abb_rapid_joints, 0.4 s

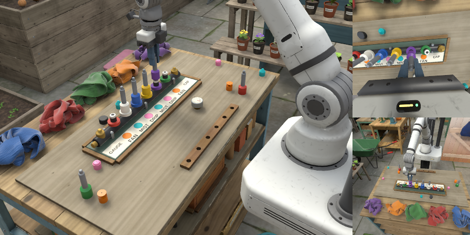R joints 5 37 88 0 55 -12, 654 -54 167, 0 0 -100, 12 -99 0, 15. Torso joints 537. Base. Camera -104 746 752, 51 -61 -61, -78 -62 -4
MoveAbsJ [5.2,37.2,88.0,0.1,54.9,-12.0], vmax, fine, tool0;
g_MoveTo 14.6;
Set_torso [537.3];
Set_base [0.0,0.0,0.0];

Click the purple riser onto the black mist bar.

MoveAbsJ [5.1,39.4,89.0,0.1,51.7,-12.0], vmax, fine, tool0;
g_MoveTo 0.2;
